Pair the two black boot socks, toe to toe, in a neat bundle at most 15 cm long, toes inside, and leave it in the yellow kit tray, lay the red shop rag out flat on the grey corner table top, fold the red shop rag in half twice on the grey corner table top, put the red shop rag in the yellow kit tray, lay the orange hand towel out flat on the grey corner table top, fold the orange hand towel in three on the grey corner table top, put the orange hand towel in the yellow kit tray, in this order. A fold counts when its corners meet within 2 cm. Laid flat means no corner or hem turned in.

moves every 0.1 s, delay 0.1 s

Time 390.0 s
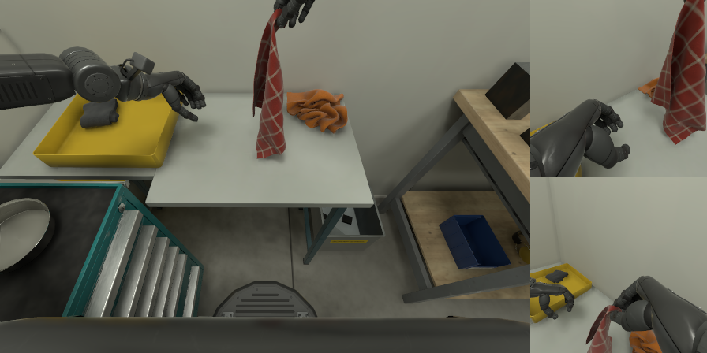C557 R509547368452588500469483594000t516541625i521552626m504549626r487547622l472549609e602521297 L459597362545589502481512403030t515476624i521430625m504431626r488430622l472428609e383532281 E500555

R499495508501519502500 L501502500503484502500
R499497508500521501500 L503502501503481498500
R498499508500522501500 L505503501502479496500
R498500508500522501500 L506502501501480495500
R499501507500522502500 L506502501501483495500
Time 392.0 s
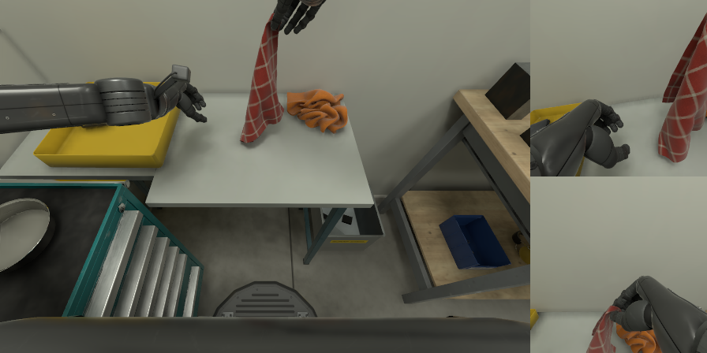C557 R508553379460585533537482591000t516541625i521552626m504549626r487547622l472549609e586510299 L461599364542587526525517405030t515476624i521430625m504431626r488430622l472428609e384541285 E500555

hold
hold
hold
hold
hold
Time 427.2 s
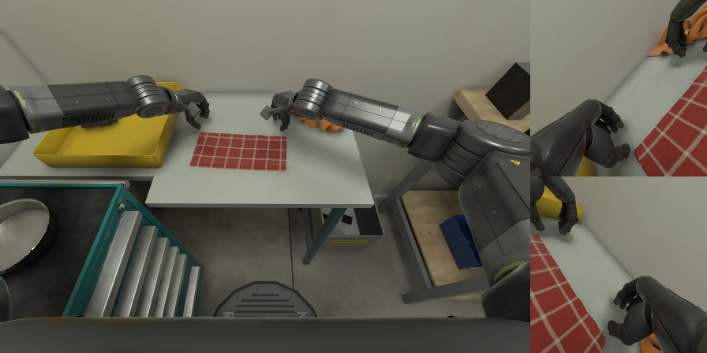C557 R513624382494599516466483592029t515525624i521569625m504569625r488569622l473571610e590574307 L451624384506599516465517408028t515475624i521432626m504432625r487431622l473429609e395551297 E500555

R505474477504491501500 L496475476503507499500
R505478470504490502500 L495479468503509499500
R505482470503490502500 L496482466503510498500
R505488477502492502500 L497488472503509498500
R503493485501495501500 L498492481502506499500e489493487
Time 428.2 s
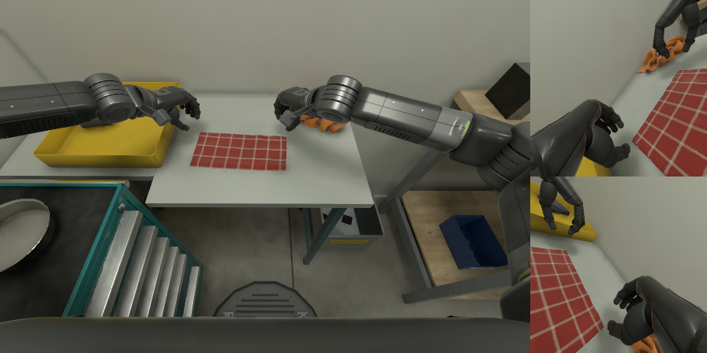C557 R516613370488597521451476584029t515525624i521569625m504569625r488569622l473571610e603570301 L449613370512597521452524416028t515475624i521432626m504432625r487431622l473429609e382546284 E500555

hold
R493505494500498500500t500496500i500504500m500504500r500505500l500505500 L509504497500502500500t500503500i500497500m500496500r500497500l500496500
R484512489500496500500t500495500i500506500m500506500r500506500l500506500 L517511495500505500500t500506500i500494500m500494500r500494500l500494500
R476522485500494500500 L525521493500507500500
R475526485501493500500e487514504 L526527493500506500500t500503500
R483530489 L519530495500504500500
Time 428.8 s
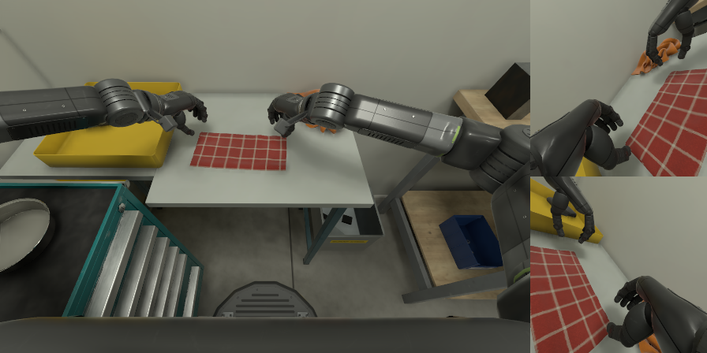C557 R509618366487597520447476581039t515520624i521574625m504574625r488574622l473576610e600574302 L455618368513597520446524419039t515480624i521426626m504426625r487425622l473424609e385550288 E500555

R492527494 L510527497
R499521497 L502520499
R500513496500499501500 L502513500500501500500
R499506487500497500500 L504506505500503500500
R498502478500495500500 L507503511500506500500
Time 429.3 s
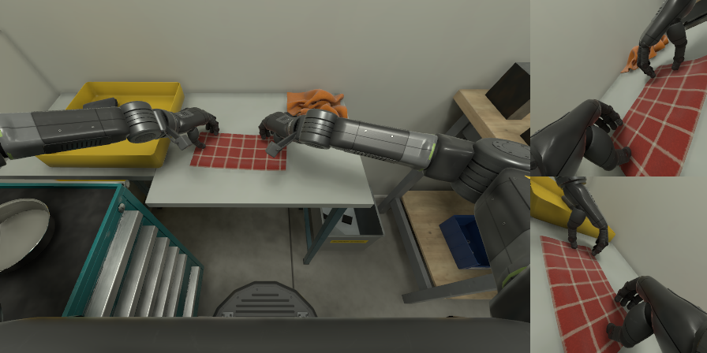C557 R506628363486597520444476579040t515520624i521574625m504575625r488575622l473577610e598579301 L459628368514597519444524420040t515481624i521426626m504426625r487425622l473423609e387555289 E500555

R496501472500493500500 L509502515500507500500e524473522
R495501472500493500500 L512503515500507499500e535463528
R493500472500493500500t501498501e504500497 L511502516501506500500e549454531
R490500469499492500500t501497501e504500498 L512500519502507500500t500502500e548465527
R486500466499491500500e501502499 L515500520502509500500t500502501e539486521
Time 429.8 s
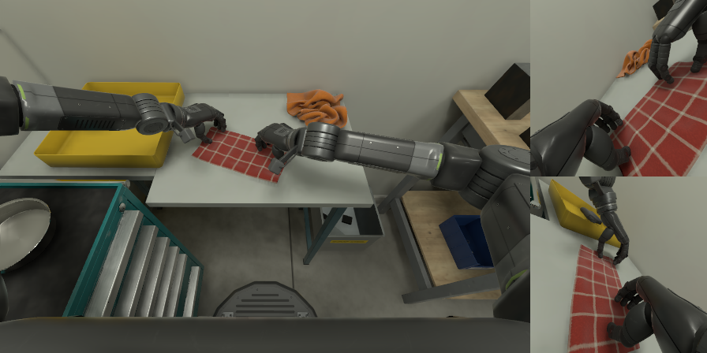C557 R503629352484597519436475573038t514521624i521574625m504575625r488575622l473577610e601580300 L464629374517597517436524427039t515479624i521426626m504426625r487425622l473423609e400541301 E500555

R481501464500490500500t501496501e497504500 L522500518502510498500e529504516
R475501463500489500500 L527500514502511497500e525510514
R471501466500489500500t502496501 L532501511502511497500t500501500e522515513
R468501469499489500500 L536501508502511498500
R466501474500488500500 L539501504502511499500
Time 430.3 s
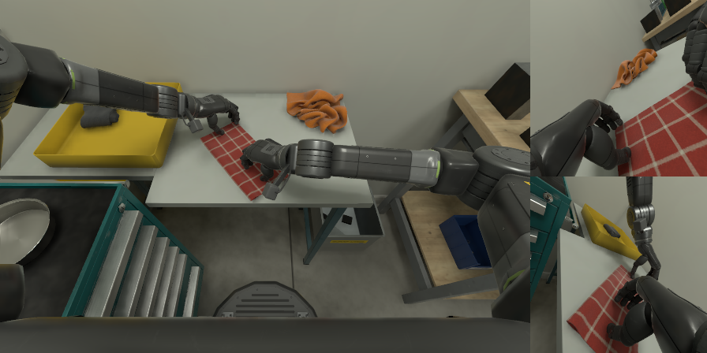C557 R492629335481597516424476561040t514520625i521574625m504575625r488575622l473577610e597581301 L476628383522596517425528440040t515481624i521426626m504426625r487425622l473423609e418540310 E500555

R465501478500488501500t503497500 L540501500501511499500
R471500484500491501500 L534500497500509499500
R479498489500494501500 L524498496500506500500
R489489494500497500500 L512489497500503500500
R497479498 L503479497
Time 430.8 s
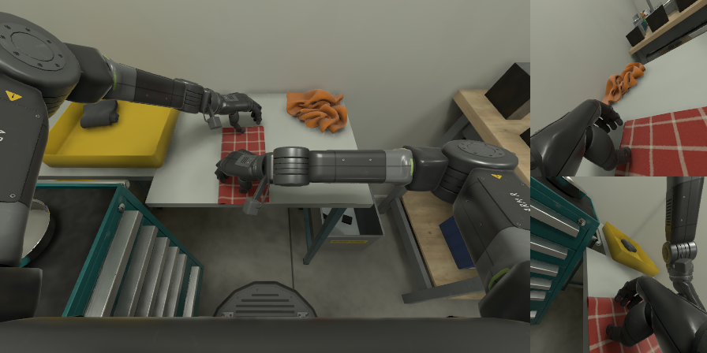C557 R479628327479597512416476549042t515518625i521574625m504575625r488575622l473577610e588582305 L491628382525596514417528451041t515481624i521426626m504426625r487425622l473423609e428541313 E500555

R511473500500502500500t500501500 L493473493500497500500
R526475502500504500500t499502500e523481496 L483475487500493500500t500499500
R540480504499507500500e534481489 L474480481500488501500
R549484505499508499500 L468484477499486501500
R553487506499509499500 L466487475498485501500
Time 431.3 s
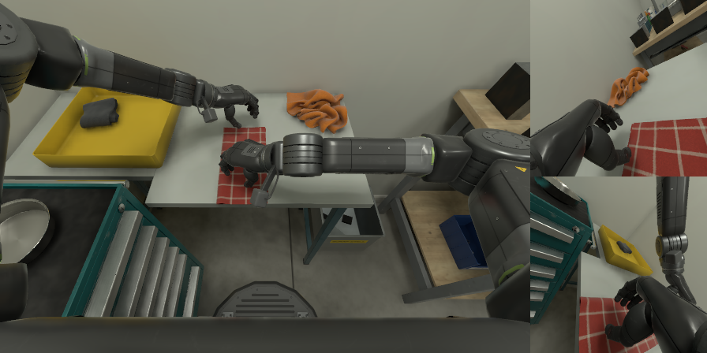C557 R487619327480597513418476552041t516518625i521575625m504575625r488575622l473577610e596575304 L486619378523596516421528445040t515481624i521426626m504426625r487425622l473423609e420532309 E500555

R555488506499509499500 L465488474498485501500
R555488506499510499500 L465488474499485502500
R554488505499510499500 L466488474499485502500
R546489505499508499500e532483472 L470489478499487502500
R535491504499506499500e522485479 L478492483499490501500
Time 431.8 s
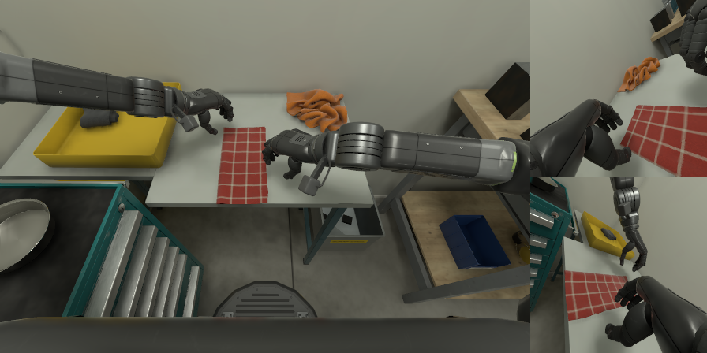C557 R513613331483598514427478565041t516519625i521575625m504575625r488575622l473577610e616568291 L469613367516597519437525427040t515481624i521426626m504426625r487425622l473423609e397531295 E500555

R521495502 L487496490499494501500
hold
R502499500 L499499499
L500499499
hold
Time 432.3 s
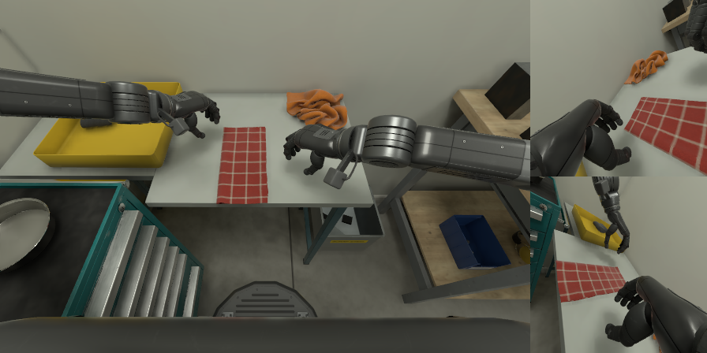C557 R523611332485598514431479569041t516519625i521575625m504575625r488575622l473577610e622564285 L463611363513597520444524420040t515481624i521426626m504426625r487425622l473423609e391531290 E500555

R501499499 L502499496t500504500i500496500m500496500r500496500l500496500
R503498501 L505502490501498499500
R507496504501499500500 L511505480502495499500i500497500r500497500
R511494508501498500500 L517508468503491499500
R514493511500497500500 L523509458504489498500
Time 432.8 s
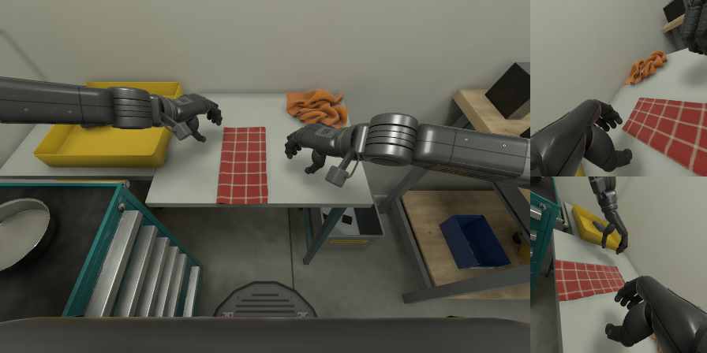C557 R524610333485598515430479569041t516519625i521575625m504575625r488575622l473577610e623564284 L465612360513597521446525419047t515484624i521422626m504422625r487421622l472420609e388535289 E500555

R517493513500497500500 L527510452505487498500
R518492514500496500500 L530511450506487497500e509535512
R518492513500496500500 L531511450506487497500
R517492512500497500500 L530512450506487497500
R513494509500498500500 L527513452505487498500e537540528
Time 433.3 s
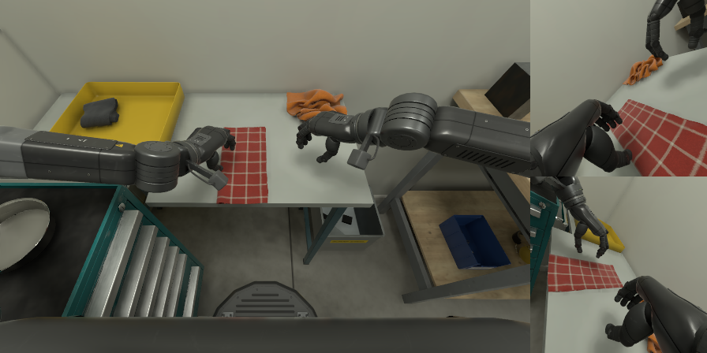C557 R531607340484598514426479564041t516519625i521575625m504575625r488575622l473577610e626559281 L477617339512594531465533413048t515485624i521422626m504422625r487421622l472420609e389553292 E500555

R508496506 L524515457505488499500e542542527
R504498503500499500500 L518519465503491499500e538539519
L510521475502495500500e527531510
L503518485501498500500
L500513492
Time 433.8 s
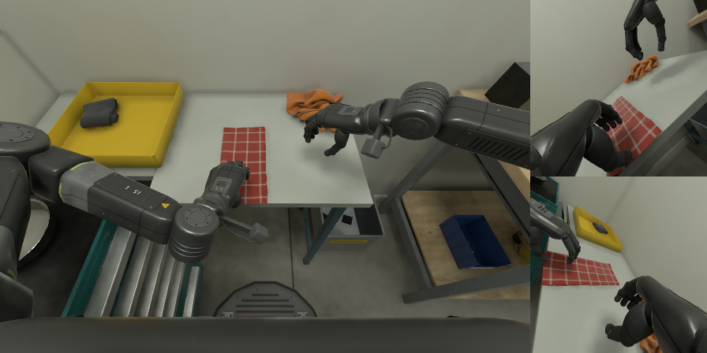C557 R535606343484598513425479563041t516519625i521575625m504575625r488575622l473577610e627558279 L487625320509592539481540410048t515485624i521422626m504422625r487421622l472420609e404572302 E500555

hold
hold
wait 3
L499500499
R498499499 L498500500
hold
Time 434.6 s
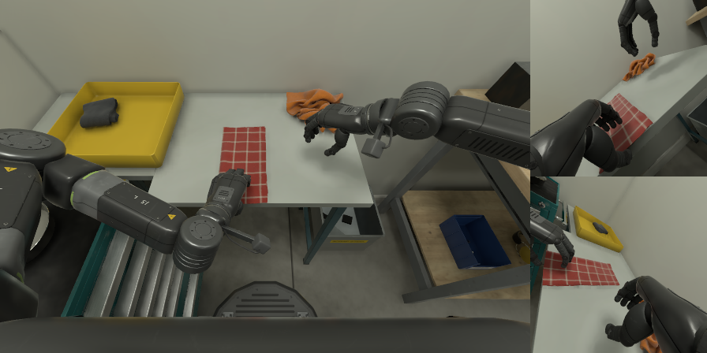C557 R535606343484598513425479563041t516519625i521575625m504575625r488575622l473577610e627558279 L488628319508591540481541411048t515485624i521422626m504422625r487421622l472420609e406574302 E500555

hold
hold
L499502499
L499505499
L499509499
L500511499
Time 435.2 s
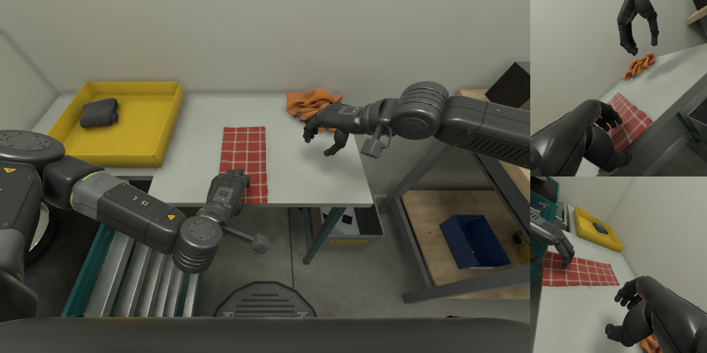C557 R535606342484598513425479563041t516519625i521575625m504575625r488575622l473577610e627558279 L487629319508591540481540411048t515485624i521422626m504422625r487421622l472420609e405575301 E500555

L500511499
L500508499
L499504499e502500501
hold
hold
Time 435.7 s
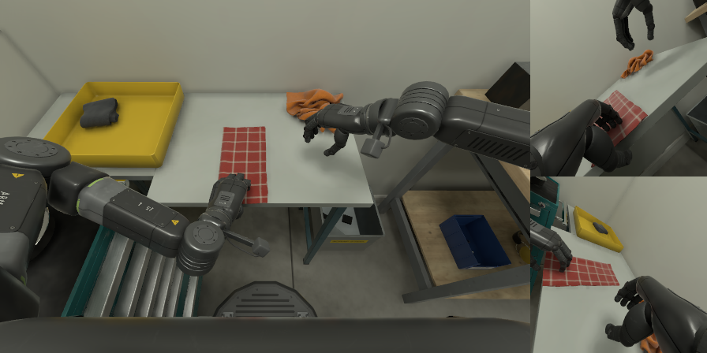C557 R535606343484598513425479563041t516519625i521575625m504575625r488575622l473577610e627558280 L487634319508591540481541411048t515485624i521422626m504421625r487421622l472420609e406577301 E500555

hold
L500500499t500494500i500505500m500505500r500505500l500506500
hold
L500499498t500494500i500505500r500505500l500505500
Lt500496500i500506500m500505500r500505500l500505500
L500499497t500496500i500506500m500505500r500505500l500505500
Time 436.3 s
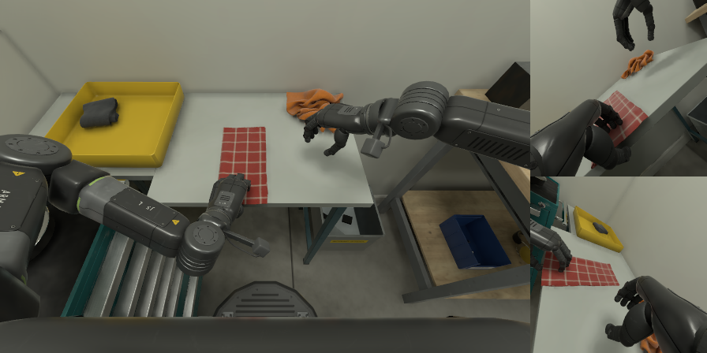C557 R535606342484598513425479563041t516519625i521575625m504575625r488575622l473577610e627558279 L487633319509591540481541411040t515479624i521425626m504424625r487426622l472425609e406577301 E500555

L500499497t500496500i500506500m500505500r500505500l500505500
L500499497t500496500i500507500m500505500r500505500l500505500
L499498497t500496500i500507499m500505500r500505500l500505500
L499497496t500496500i500508499m500505500r500505500l500505500
L498496496t500495500i500508499m500505500r500506500l500505500
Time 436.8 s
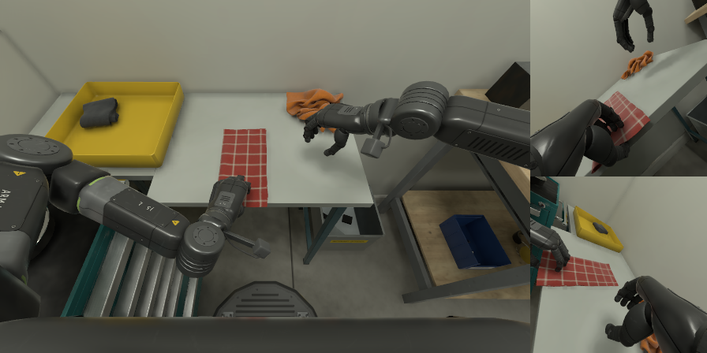C557 R535606342484598513425479563041t516519625i521575625m504575625r488575622l473577610e627558279 L488632318509591540481541411027t515474625i521432626m504430625r487434622l472433609e407577301 E500555

L498495497t500495500m500505500r500506500l500505500
L499494497t500495500i500505500m500505500r500506500l500505500
L499494497t500495500i500504500m500505500r500506500l500505500
L499494497t499495500i500504500m500505500r500506500l500505500
L498494497t499495500i500505500m500505500r500506500l500505500
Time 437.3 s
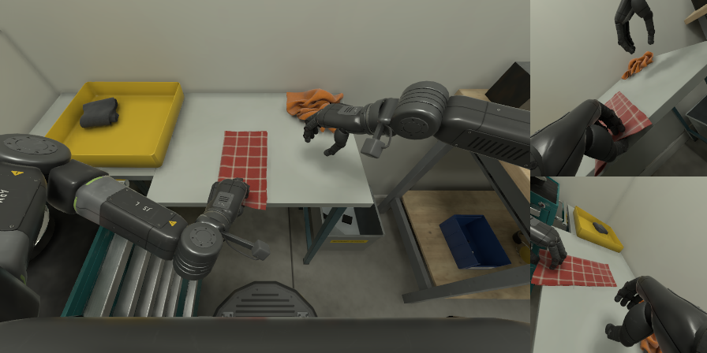C557 R535606342484598513425479563041t516519625i521575625m504575625r488575622l473577610e627558279 L487631316509591539481540411012t516466625i521441625m504438625r487443622l472441609e406577301 E500555

L499494497t500495500i500505500m500505500r500506500l501505500
L499495497t500495500i500505500m500505500r500506500l501505500
L499496498t500494500i500506500m500505500l500505500
Lt500493500i500506499m500506500l500504500
Lt500492499i500507498m500506499
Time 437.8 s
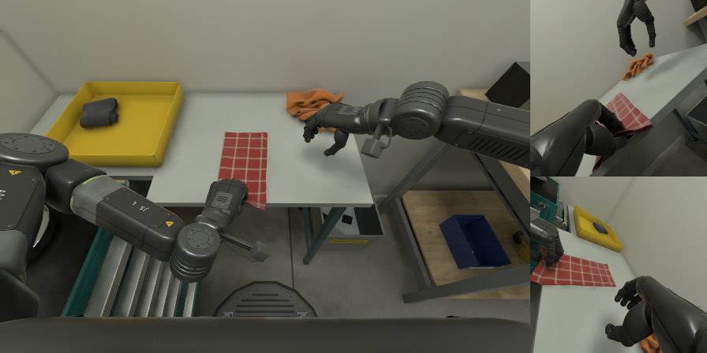C557 R535606342484598513425479563041t516519625i521575625m504575625r488575622l473577610e627558279 L487628315508591540481540411001t515461625i521446626m504445626r487452622l472449609e406576301 E500555

Lt500496498m500507499
Lt501488496i499508497m500505498
Lt502476492i498513495m501507497
Lt503465486i497517492m501508495
Lt504464485i497519492m501509495
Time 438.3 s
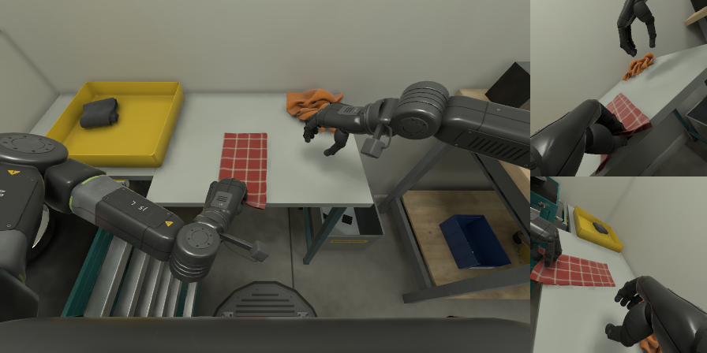C557 R535606342484598513425479563041t516519625i521575625m504575625r488575622l473577610e627558279 L487628315508591540481540411000t515461626i522448626m504450626r487452622l472451609e406576301 E500555

hold
Lt504465484
Li497520491
Lm502509495
L500495503499501500500
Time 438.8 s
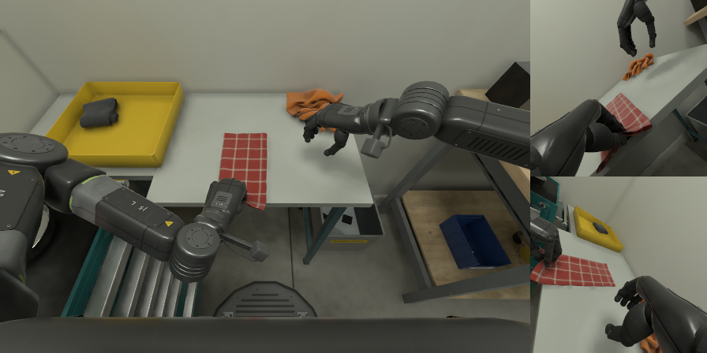C557 R535606342484598513425479563041t516519625i521575625m504575625r488575622l473577610e627558279 L487628315508591540481540411000t515459626i522448626m503450626r487452622l472451609e406576301 E500555

L500490509498502501500m501510495
L500480520495503501500e490470502
L500472529493504502500e486458502
L500465537491504502500t503464484e487449501
L500464541489503503500
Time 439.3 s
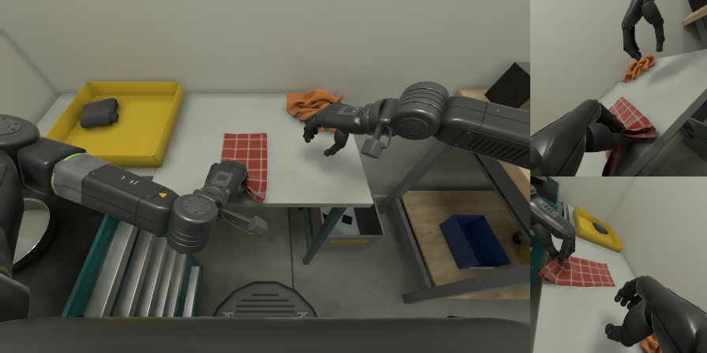C557 R535606343484598513425479563041t516519625i521575625m504575625r488575622l473577610e627558279 L487620325508595531475532409000t515459626i523448626m503451626r487453622l472451609e401562302 E500555

L501466547487502503500
L501473551486501504500
L502485555486500504500e512473507
L502497556486500503500e517483510
L501511554487500503500e523494513
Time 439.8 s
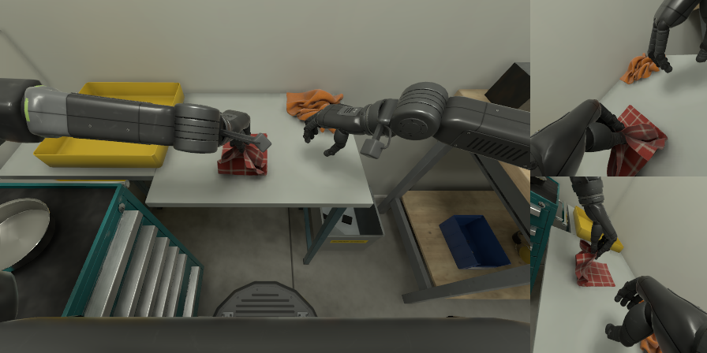C557 R535606343484598513425479563041t516519625i521575625m504575625r488575622l473577610e627558279 L488610349502600509472509404000t515459626i523448626m502451626r487453622l472451609e404547304 E500555

L500522549488500503500e525504514
L500528541490500503500
L500531533491500503500
L499530524494500502500
L499525517497500501500
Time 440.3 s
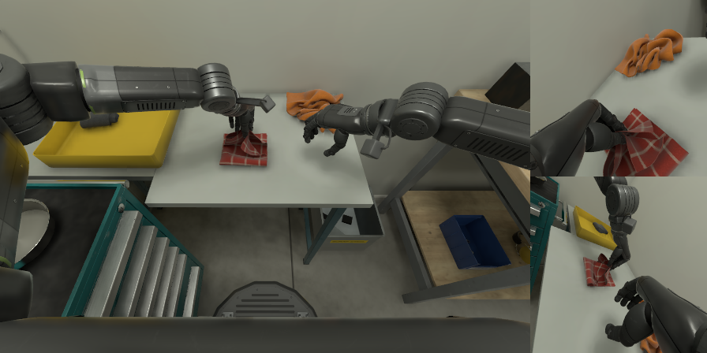C557 R535606342484598513425479563041t516519625i521575625m504575625r488575622l473577610e627558279 L488621367498600493472493404000t515459626i523448626m502451626r487453622l472451609e413549309 E500555

L498518510
L499511506
L499505503
hold
L499500499
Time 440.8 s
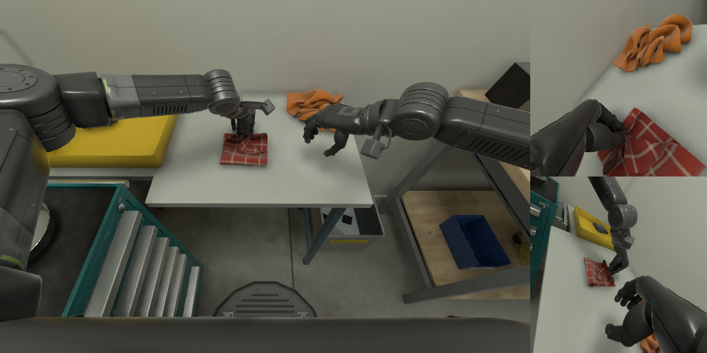C557 R535606342484598513425479563041t516519625i521575625m504575625r488575622l473577610e627558279 L488628371498600491472491404000t515459626i523448626m502451626r487453622l472451609e418554311 E500555

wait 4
Lt502474489i496513494m502503497r500496500l499496501
Lt501496497i498498499m500490500r499486501l498487501
Lt500512499i499491499m501485501r499483501l499482500
Lt501516499i500485500m501482501r500484500l500484500
Lt501519499i499484499m501488500r501490499l501492499
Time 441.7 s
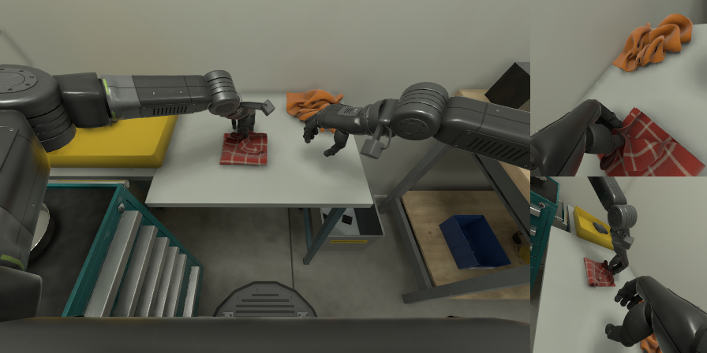C557 R535606342484598513425479563041t516519625i521575625m504575625r488575622l473577610e627558279 L488628371498600491472491404001t514459625i521444626m503443626r487441623l471440610e418555311 E500555

Lt500510499i499491499m501495499l501495499
Lt500503500i500498500m500499499
Ll501498500
Lt500498500i500499500r500501500l501500500
Lt500493499i500501499m500502500r500505500l500505500
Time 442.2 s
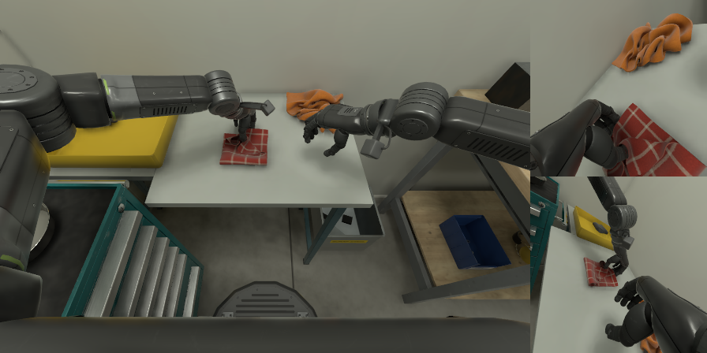C557 R535606342484598513425479563041t516519625i521575625m504575625r488575622l473577610e627558279 L488628371498600491472491404029t515475624i521431626m504431625r488431622l472429609e418555311 E500555

Lt500492499i500502499m500503500
Lt500492499i500503500
Lt500497500r500502500
Lm500501500r500502500l500502500
Lt500501500m500501500r500502500
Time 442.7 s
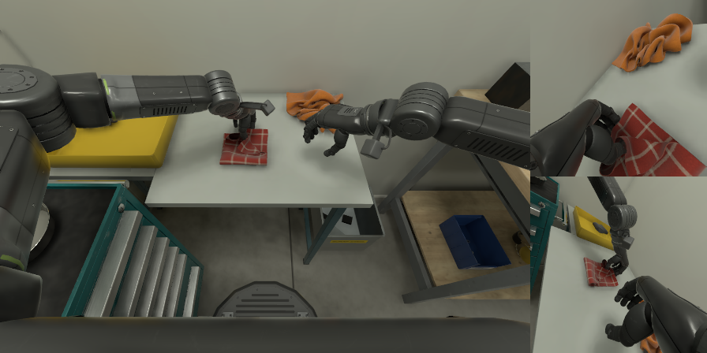C557 R535606342484598513425479563041t516519625i521575625m504575625r488575622l473577610e627558279 L488628371498600491472491404018t515467623i521433625m504434625r488436622l472434609e418555311 E500555

Lt500501500r500502500l500502500
Lt500502500m500501500r500502500
hold
Lt500502501
hold
Li500499500
Ll501501500
hold
R503499499 L500499501501500500500
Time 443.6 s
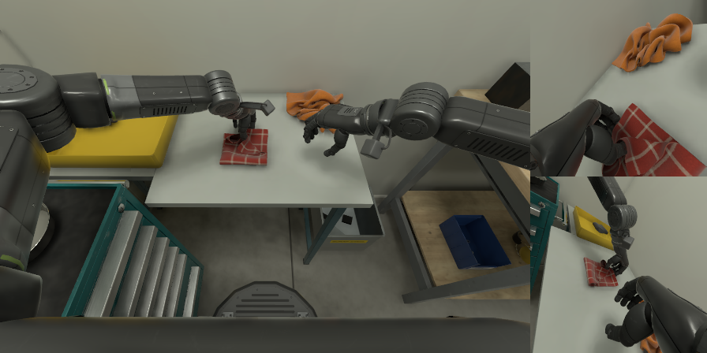C557 R535606342484598513425479563041t516519625i521575625m504575625r488575622l473577610e627558279 L488628371498600491472491404021t515470624i521433625m504436625r488439622l473437609e418555311 E500555

R508498499 L500499503503500499500i500501500
R518497499501500501500 L501499507507500498500
R527497498 L501499510510500497500
R533497498501500501500 L504499512511501497500
R534497498501500501500 L508499512510503497500e503505501
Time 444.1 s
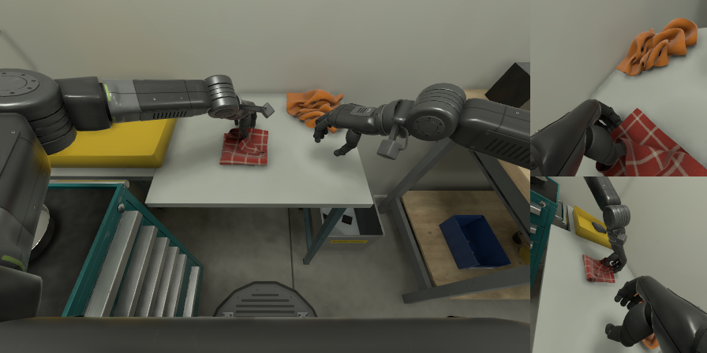C557 R543606342483597514425478563041t516519625i521575625m504575625r488575622l473577610e630557274 L489628375500600501472501404021t515470624i521433625m504436625r488439622l473437609e417556310 E500555

R529497499501500501500 L513499510509505497500e506505502
R522498500501500501500 L515499509508507497500e508505503
R511498500 L518499508507508497500t500502500m500498500r500495500l500495500
L518499508506508498500t500505500i500498500m500496500r500492500l500492500
L519498508504507498500t500504500
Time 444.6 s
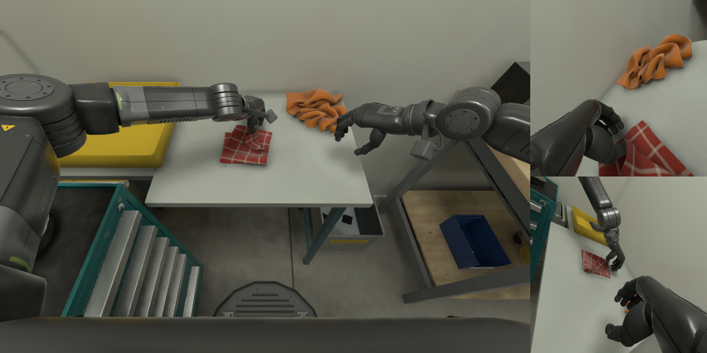C557 R553605342481597515426475562041t516519625i521575625m504575625r488575622l473577610e634556265 L496628381505599514463515408022t515471624i521433625m504435625r488437622l473435609e419558311 E500555

L520498509504507498500
L519498510503507498500
L519497511502506498500
L516493512502505499500
L513488511501504499500
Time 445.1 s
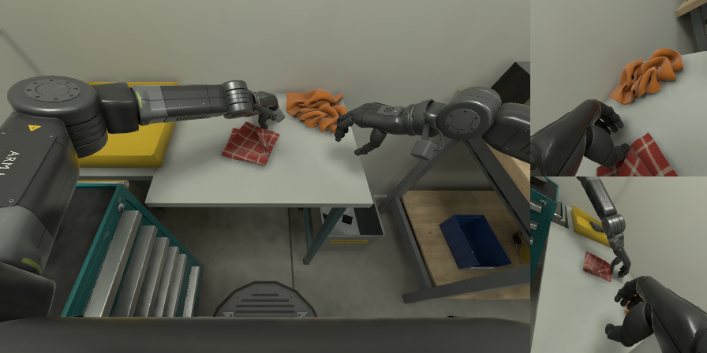C557 R553605342481597515426476562041t516519625i521575625m504575625r488575622l473577610e634556265 L505627386510598517454520414028t515474624i521432625m504432625r488431622l473430609e426560313 E500555

L508482508
L504477505500501500500e506484502
L501477502e502484501
L499482500e501488501
L499489499
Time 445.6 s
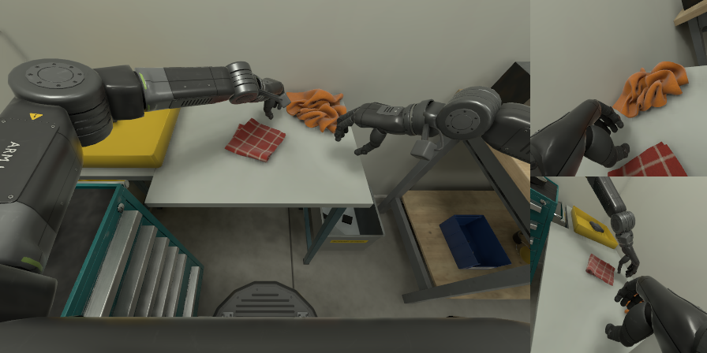C557 R553605342481597515426476562041t516519625i521575625m504575625r488575622l473577610e634556265 L509619389510598518451520415028t515474624i521432625m504432625r488431622l473430609e431555314 E500555

hold
R499499499
L499499499
hold
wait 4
L491498492502500499500
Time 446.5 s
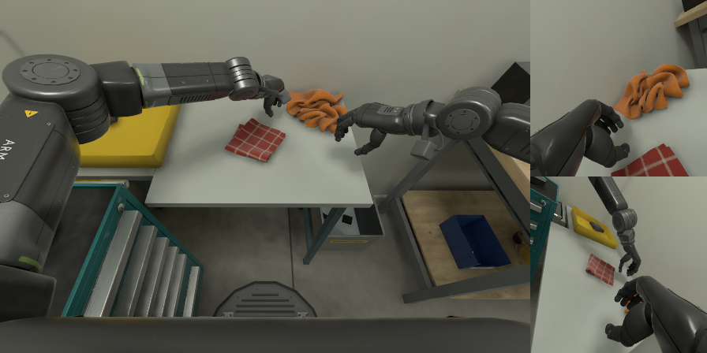C557 R553605342481597515426476562041t516519625i521575625m504575625r488575622l473577610e634556265 L509617389510598517451520415028t515474624i521432625m504432625r488431622l473430609e431553314 E500555

L482498485503500498500
L469498475505500497500
L462498469505500497500
L457499464506500496500
L459500465506500496500
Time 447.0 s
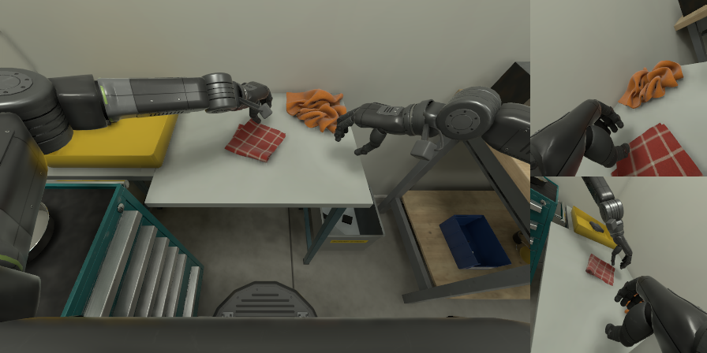C557 R553605342481597515426476562041t516519625i521575625m504575625r488575622l473577610e634556265 L496616379514596525452529417028t515474624i521431625m504432625r488431622l473430609e411557308 E500555

R500499499 L464506468505500497500e457513474
L472511473e468511478
L480516479
L487517484
L493515490
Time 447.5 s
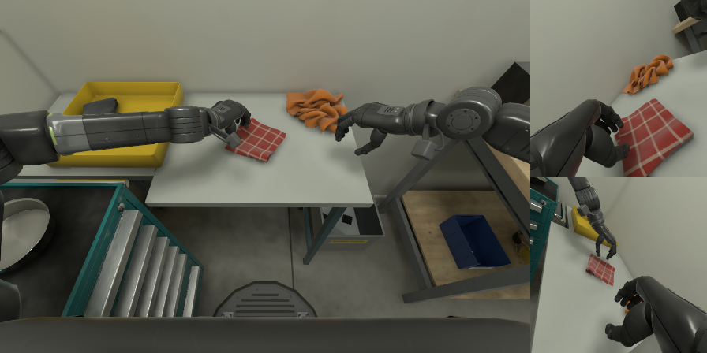C557 R554605342481597515426476562041t516519625i521575625m504575625r488575622l473577610e634556265 L484621368517594530453534418028t515474624i521431625m504432625r488431622l473430609e397562299 E500555

L496513495
L498510498
L499507499
L498504496
L497501494
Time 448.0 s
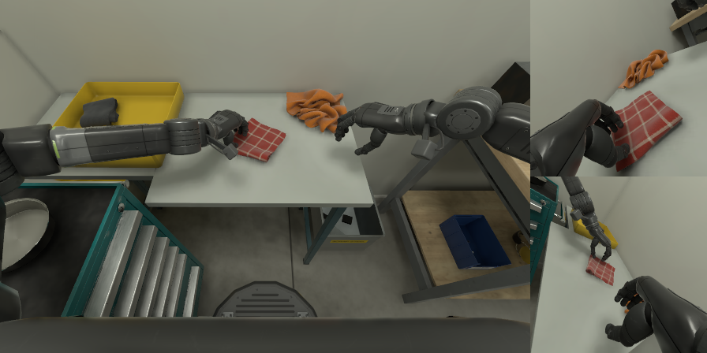C557 R554605342481597515426476562041t516519625i521575625m504575625r488575622l473577610e634556265 L482627366517594529453533418028t515474624i521431625m504432625r488431622l473430609e396566297 E500555

L495499492
L495499491
L495499490
L495499491
L495499492
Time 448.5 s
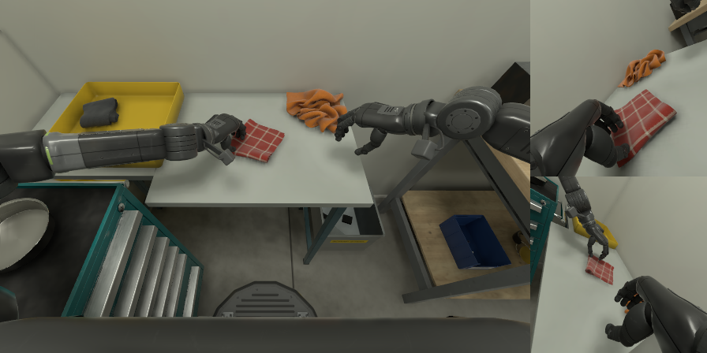C557 R554605342481597515426476562041t516519625i521575625m504575625r488575622l473577610e634556265 L481627362517594529453534418028t515474624i521431625m504432625r488431622l473430609e393567295 E500555

L496499494
hold
L499499498
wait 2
L500496499t500506500i500495500m500494500r500494500l500494500
L500493500t500511500i500489500m500489500r500489500l500490500
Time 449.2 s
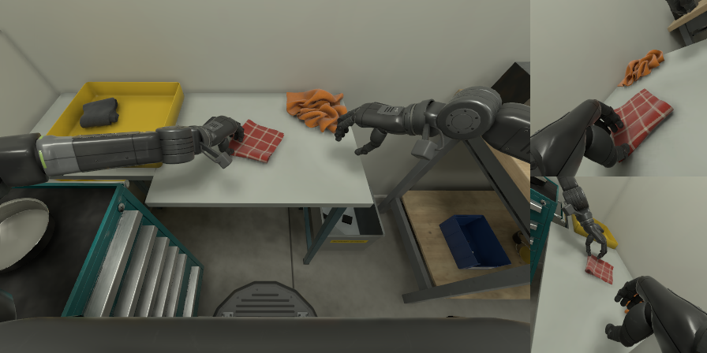C557 R554605342481597515426476562041t516519625i521575625m504575625r488575622l473577610e634556265 L480627361516594529453533418028t515474624i521431625m504432625r488431622l473429609e392567293 E500555

L500488503499499500500t500516500i500485500m500485500r500485500l500485500
L499487505498496502500t500515500i500486500m500486500r500487500l500486500e504485507
L499489509495492504500r500491500
L499494511493489506500
L498497514490486508500
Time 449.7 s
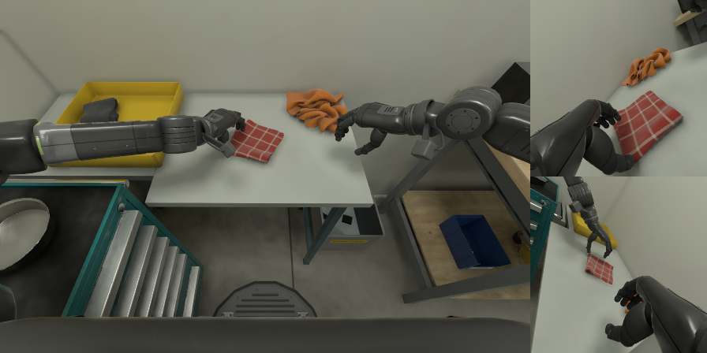C557 R554605342481597515426476562041t516519625i521575625m504575625r488575622l473577610e634556265 L479622363512596526458529414065t515493624i521413625m504413625r488413622l472410609e393562296 E500555

L498499515490485508500
L498499516490485509500
L498500515490485509500
L498500514490485508500
L498500513491486507500
